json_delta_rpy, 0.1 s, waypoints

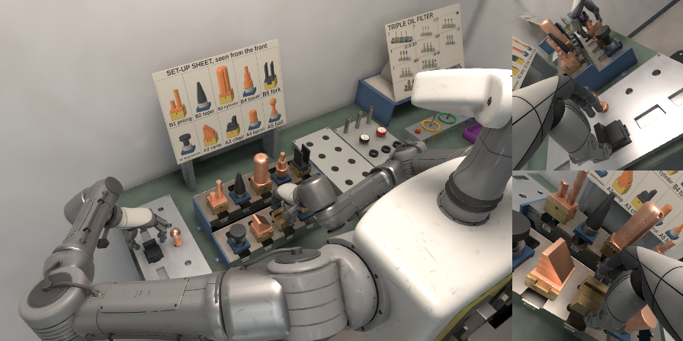R 476 -4 76, 0 0 -100, 100 0 0, 46, tips 13 19 134, 26 81 136, 8 81 136, -11 46 60. L 596 381 70, 0 0 -100, 0 100 0, 54, tips 13 -16 134, 26 -86 135, 7 -86 135, -11 -44 71. Base. Camera -81 415 975, 61 -35 -71, -50 -86 0

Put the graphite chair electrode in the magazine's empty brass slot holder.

{"right": {"position": {"x": 0.0, "y": 0.0, "z": 2.0}, "grip": 0.30, "thumb": {"thumb_x": 3.0, "thumb_y": 33.1, "thumb_z": -9.1}, "index": {"index_x": -1.8, "index_y": -16.3, "index_z": -3.8}, "middle": {"middle_x": -1.8, "middle_y": -16.6, "middle_z": -5.8}, "ring": {"ring_x": 0.1, "ring_y": -1.2, "ring_z": 1.2}}, "left": {"position": {"x": 0.0, "y": 0.0, "z": -2.0}, "rotation": {"roll": -0.2, "pitch": -0.1, "yaw": 0.1}, "grip": 0.50, "thumb": {"thumb_x": -0.4, "thumb_y": -0.1, "thumb_z": 0.0}, "index": {"index_x": 0.0, "index_y": 2.0, "index_z": 0.0}, "middle": {"middle_x": 0.0, "middle_y": 2.0, "middle_z": 0.0}, "ring": {"ring_x": 0.0, "ring_y": -0.2, "ring_z": -0.4}}, "base": {"forward": -0.2, "left": -0.7, "turn_left": -0.1}}
